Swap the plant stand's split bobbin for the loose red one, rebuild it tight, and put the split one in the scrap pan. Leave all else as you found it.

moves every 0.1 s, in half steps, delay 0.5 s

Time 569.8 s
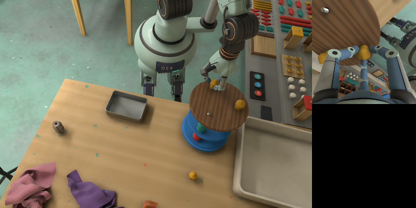C559 R562667381500600499493501600027t500478646i518511646m482510646e531559449

R500504500500548500500
R500502500500592500500
R500502500500610500500
R500502500500614500500
R500502500500614500500
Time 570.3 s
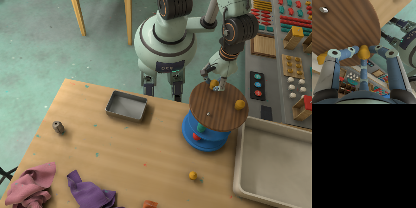C559 R562668381500600499494501600027t500478646i519510646m482510646e532559449

R500502500500616498500
R500502500500616498500
R500502502500616500500t500508497i491496497m508493496
R500502502500614500500
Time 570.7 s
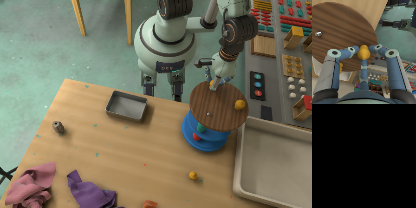C559 R562668381500600499558501582027t500478646i519510646m482510646e532559448

R500502502500616500500
R500502502500616500500
R500502500500618498500
R500502502500616498500
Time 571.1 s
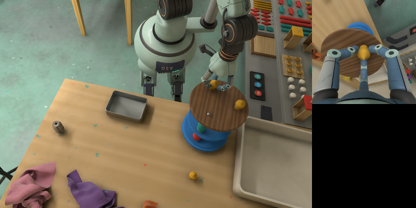C559 R562668381500600499600500509027t500478646i519510645m482510646e532559448

R500502502500614500500
R500502502500616500500
R500502502500616498500
R500502502500616498500
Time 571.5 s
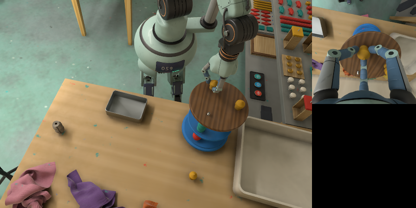C559 R562668381500600498571499429027t500478646i518510646m481510646e532559448

R502502502500616500500
R502502500500616500500
R500502500500618500500
R500502502500616500500
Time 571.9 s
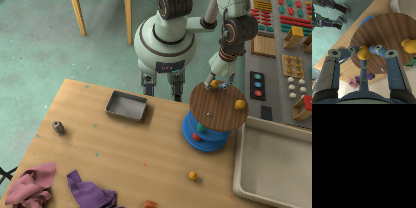C559 R562669381500600499492499400027t500478646i518511646m481510646e531559449

R502502500500614498500
R502502500500616498500
R502502500500608500500
R502502500500566500500
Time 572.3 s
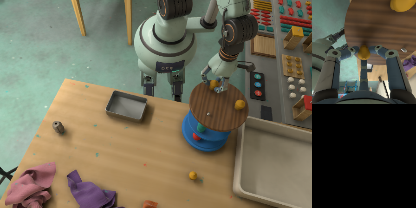C559 R561669381500600499418499443027t500478646i518511646m481510646e532559448

R502502500500524500500
hold
hold
R500500500500496500500t500505498i493496497m507494497
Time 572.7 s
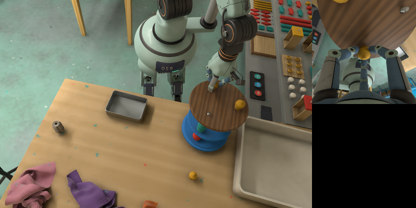C559 R561669381500600499403501525027t500478646i519511646m481510646e532559448

R500500500500494500500t500502499i498499499m502498499
R502498500500490500500t500499500i501501500m499501500
R502498500500482500500t500497500i503501500m497502500
R500498500500452500500t500496500i503501500m497502500
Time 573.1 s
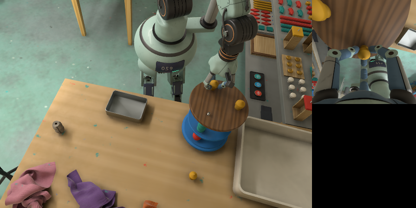C559 R562669381500600499410501545027t500478646i519511646m481510646e532559448

R500498500500420500500t500498500
R500500500500400500500i502501500m498501500
R500500500500390500500t500499500m498501500
R500500500500386500500i502501500
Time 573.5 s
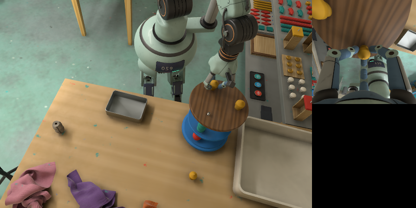C559 R562668381500600499408500539030t500477646i520512646m480511646e532559448

R500500500500388500500t500498500
R500500500500388500500
R500500500500388500500
R500500500500386500500
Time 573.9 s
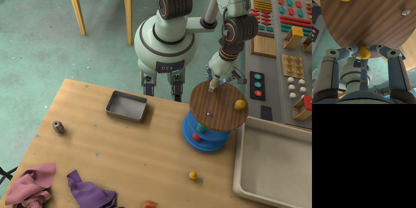C559 R562668381500600499403500478036t500474646i523513646m477513646e531559449

R500500500500388500500
R500500500500388502500
R500500500500386502500
R500500500502384500500
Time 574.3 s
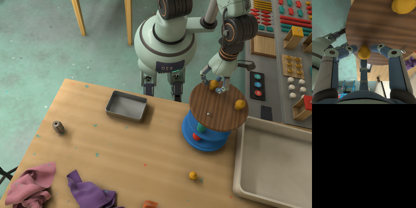C559 R562668381500600499453499412039t500472646i524514646m476513646e531559449

R500500500502386500500
R500500498500386500500
R500500500500384500500
R500500500500386500500
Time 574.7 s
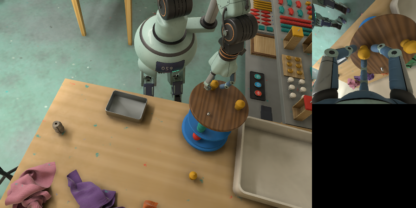C559 R562668381500600498536499407039t500472646i524514646m476513646e531559449

R500500500500386500500
R500500500500386500500
R500500500500386500500
R500500500500388500500
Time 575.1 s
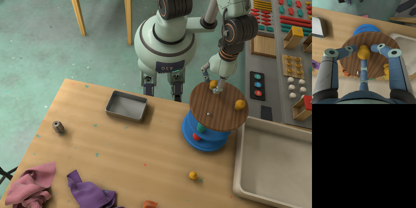C559 R562668381500600499594500467039t500472646i524514646m476513646e532559448

R500500500498388500500
R500500500498384500500
R500500500500396500500
R500500500500436500500
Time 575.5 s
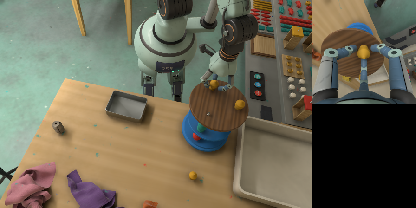C559 R562668381500600499591500541039t500472646i524514646m476513646e532559448

R500500500500478500500
R500500500500496500500
hold
Rt500503500i496498500m504498500
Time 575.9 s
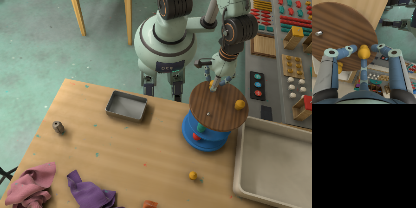C559 R562668381500600499518501598039t500472646i524514646m476513646e531559449

hold
Rt500503500i496498500
Rt500503500i496498500m504498500
Rt500503500
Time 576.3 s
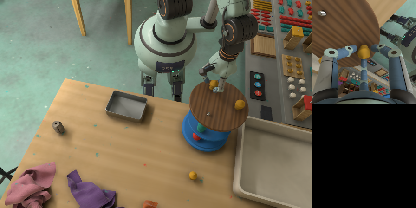C559 R562668381500600499499501600039t500472646i524514646m476513646e531559449

Rt500503501i501500500
Rt500499500i498499499m501500499
Rt500502499i494496498m505497498
Rt500506497i489494496m509495496
hold
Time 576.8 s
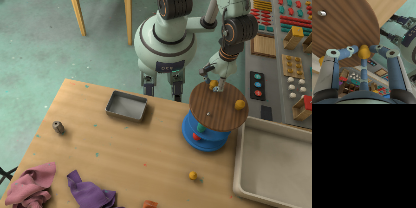C559 R562668381500600499499501600030t500476646i520512647m481511646e531559449

R500500500500508500500m509495496
R500500500500548500500
R500500500500592500500t500506498i490495496
R500500500500610500500m509495496
R500500500500614500500t500507497i489495495m510494495
R500500500500616500500
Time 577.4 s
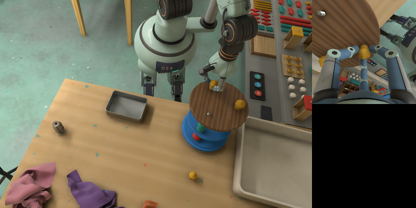C559 R562668381500600499502501600027t500478646i519510646m482510646e531559449

R500500500500616500500
R500500500500614500500
R500500500500616500500
R500500500500616500500
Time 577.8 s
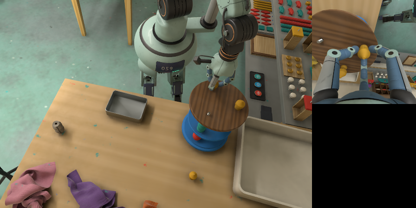C559 R562668381500600499571501571027t500478646i519510646m482510646e531559449

R500500502500616500500
R500500502500618500500
R500500502500614498500
R500500502500616498500
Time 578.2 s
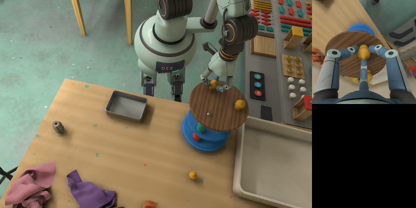C559 R562668381500600499600500492027t500478646i519510646m482510646e532559448

R500500500500616500500
R500500500500618500500
R502500502500614500500
R502500502500614500500
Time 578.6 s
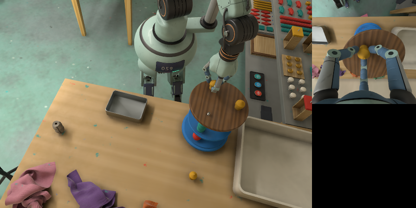C559 R562668381500600499558499418027t500478646i518511646m482510646e532559448

R500500500500614500500
R500500500500616500500
R502500500500614500500
R502500500498616500500
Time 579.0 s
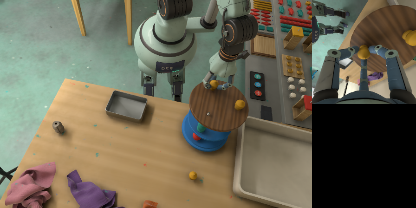C559 R561668381500600499474499404027t500478645i518511646m482510646e532559448

R502500500498616500500
R502500500500614500500
R500500500500606498500
R500500500500568500500
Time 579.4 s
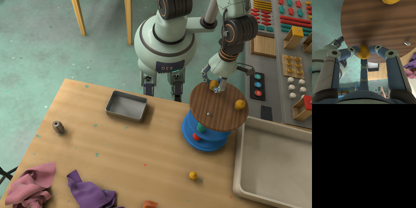C559 R561668381500600499415499448027t500478645i518511646m482510646e532559448

R500500500500526500500
hold
hold
R500500500500498500500t500503499i494497498m505497498
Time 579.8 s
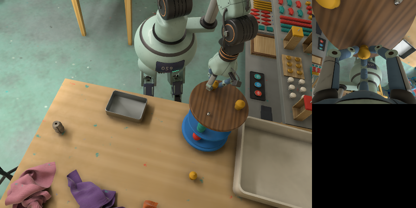C559 R562668381500600499405500531027t500478645i519511646m482511646e532559448

R500500500500496500500t500501500i499500500m501500500
R500500500500490500500t500498500i502501500m498501500
R500500500500482500500t500496500i503502500m497502500
R500502500500452500500
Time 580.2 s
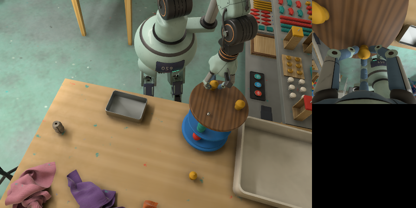C559 R561668381500600499413500550027t500478645i519511646m482510646e532559448

R500502500500420500500t500499500
R500500500500398500500t500499500i503501500m497502500
R500500500500388500500
R500500500500386500500t500499501i502501500
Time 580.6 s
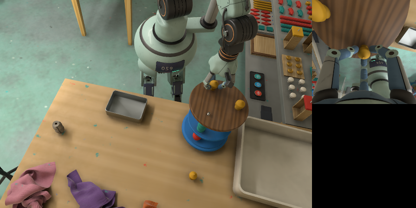C559 R561668381500600499410500543032t500475646i521512647m480511646e532559448

R500500500500384500500t500499501
R500500500500386500500
R500500500500384500500
R500500500500384500500
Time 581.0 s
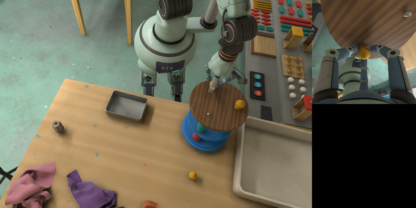C559 R561669381500600499403500474037t500473646i523513647m477513646e532559448

R500500500500384500500
R500500500500386500500
R500500500500384500500
R500500500500384500500
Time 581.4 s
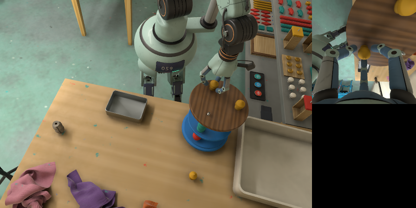C559 R562669381500600499459499409039t500472647i524514647m476514646e532559448

R500500500500388502500
R500500500500386502500
R500500500500386500500
R500500500500386500500
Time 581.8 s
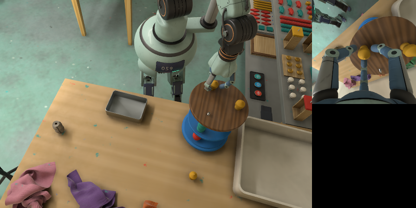C559 R562669381500600499544499410039t500472647i524514647m476514646e531559449

R500500500500386500500
R500500500500384500500
R500500500500386502500
R500500500500384502500
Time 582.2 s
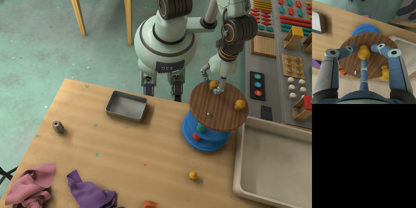C559 R562669381500600499597499475039t500472647i524514647m476514646e531559449

R500500500500386500500
R500500500500386500500
R500500500500392500500
R500500500500432500500
